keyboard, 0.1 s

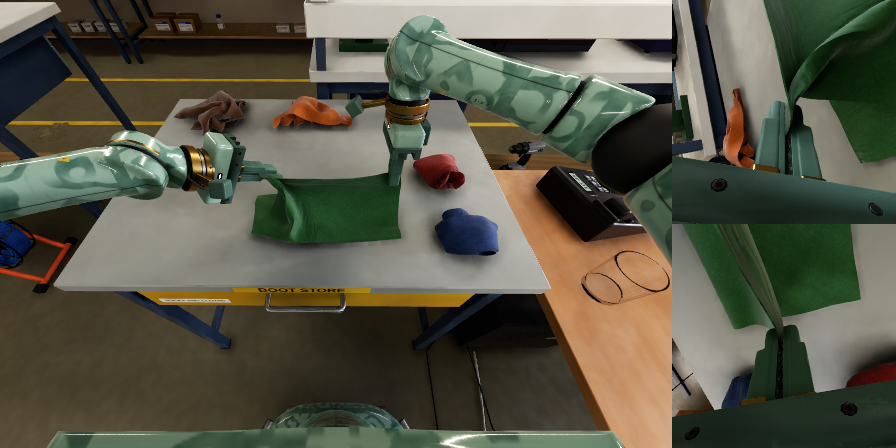R 115 363 374, 0 99 -16, -1 16 99, 2. L -132 348 376, 66 53 53, -42 85 -32, 2. Base. Head 0 54. Camera 1253, 0 81 58, 100 0 0

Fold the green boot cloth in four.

R> a1 f9 w8 x1 L> a1 f8 w7 x2
